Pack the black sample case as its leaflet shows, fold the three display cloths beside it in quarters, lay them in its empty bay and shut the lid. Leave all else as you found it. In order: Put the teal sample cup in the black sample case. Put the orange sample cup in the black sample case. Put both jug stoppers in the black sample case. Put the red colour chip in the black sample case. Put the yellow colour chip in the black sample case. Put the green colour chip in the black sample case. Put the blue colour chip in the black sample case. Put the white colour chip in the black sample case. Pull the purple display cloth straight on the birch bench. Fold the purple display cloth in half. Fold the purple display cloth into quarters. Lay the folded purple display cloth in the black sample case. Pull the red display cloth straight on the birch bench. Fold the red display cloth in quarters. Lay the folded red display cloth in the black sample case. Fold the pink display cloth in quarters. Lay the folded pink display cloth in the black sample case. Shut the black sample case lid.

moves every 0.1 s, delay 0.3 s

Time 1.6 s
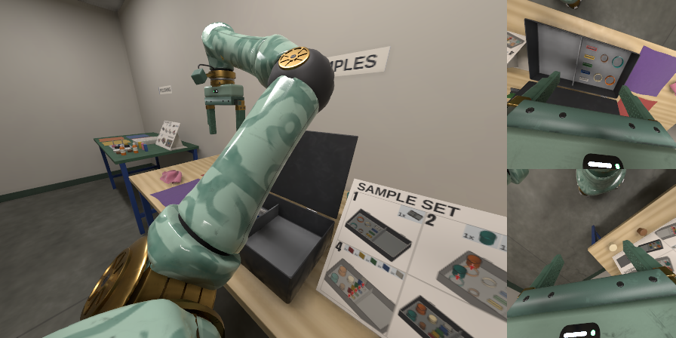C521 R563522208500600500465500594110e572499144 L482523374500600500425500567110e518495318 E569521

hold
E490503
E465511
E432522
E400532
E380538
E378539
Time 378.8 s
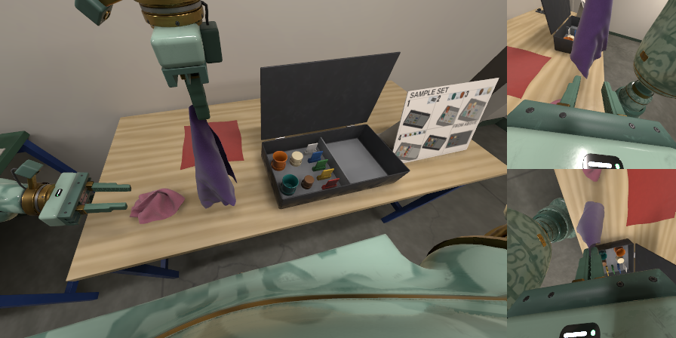C555 R479548311500600500478500598002e546475291 L423597297592535519521500402040e364546221 E486555

hold
hold
hold
hold
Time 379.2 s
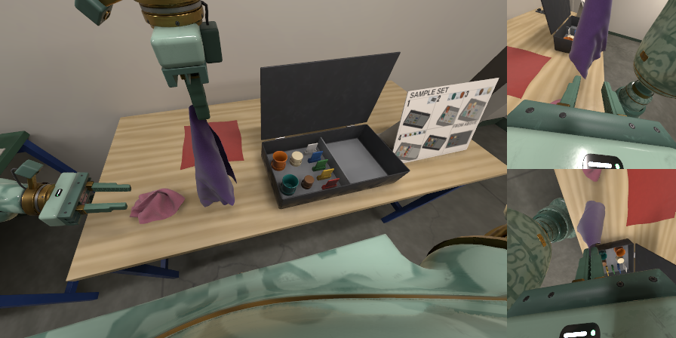C555 R479548311500600500478500598002e546475291 L423597297592535519521500402040e364546221 E486555

hold
hold
hold
hold
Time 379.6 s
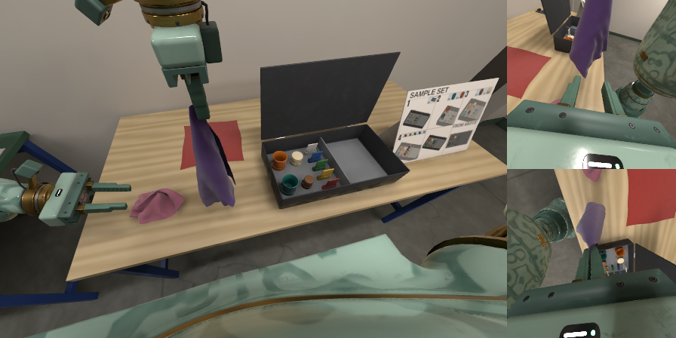C555 R479548311500600500478500598002e546475291 L423597297592535519521500402040e364546221 E486555

hold
hold
hold
R500499500500499499500
R500499500501497499500
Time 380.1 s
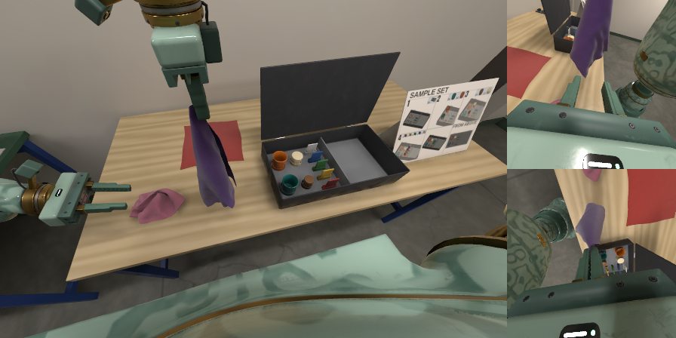C555 R479548311500600500478500598002e546475291 L423597297592535519521500402040e364546221 E486555

R500500500501495499500
R500500500501494499500
R500500501502493499500
R500500501502491498500
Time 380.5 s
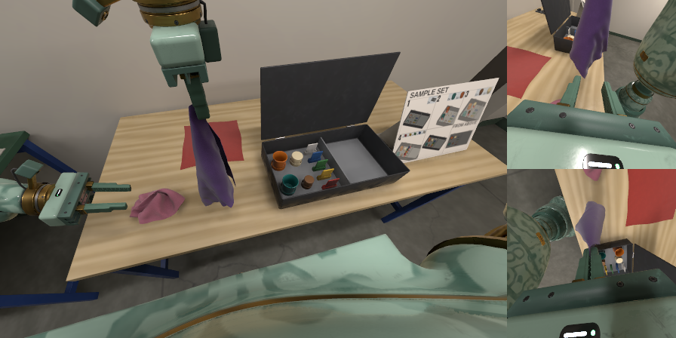C555 R479548311501600501474499597002e546475291 L423597297592535519521500402040e364546221 E486555

R500499500502490498500
R500499501503488498500
R500500501503487498500
R499500501503486497500
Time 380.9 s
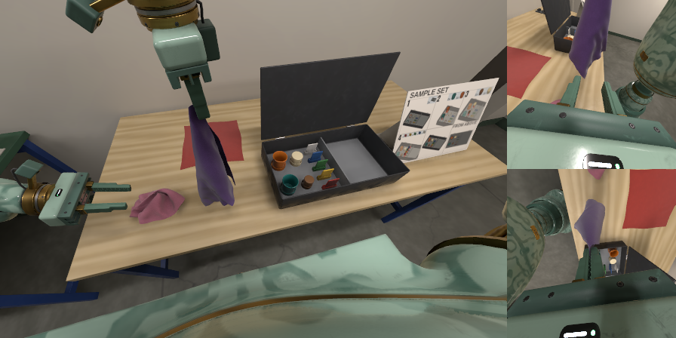C555 R479548312503600504462498592002e545475291 L423597297592535519521500402040e364546221 E486555

R499500502503484497500
R499499502503484497500
R499499501503485497500
R499499501503485498500
